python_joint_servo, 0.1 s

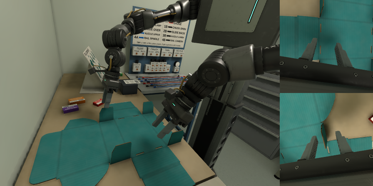R joints 72 18 -98 64 -57 -17 140, 643 -168 92, 25 6 -97, -11 -99 -9, 45. L joints 69 23 -108 100 -39 -44 133, 535 88 94, 47 -22 -85, -30 -95 7, 45. Torso joints 930. Base. Camera 812 351 394, -52 -75 -41, -84 53 10
right.servo_j([1.261, 0.309, -1.709, 1.112, -1.000, -0.293, 2.439])
right.gripper.move(0.045)
left.servo_j([1.213, 0.406, -1.882, 1.741, -0.687, -0.775, 2.313])
left.gripper.move(0.045)
torso.move(0.930)
base.move(0.000, 0.000, 0.000)

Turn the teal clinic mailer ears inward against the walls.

right.servo_j([1.264, 0.296, -1.709, 1.082, -1.016, -0.273, 2.436])
left.servo_j([1.099, 0.427, -1.903, 1.911, -0.642, -1.143, 2.459])
torso.move(0.929)
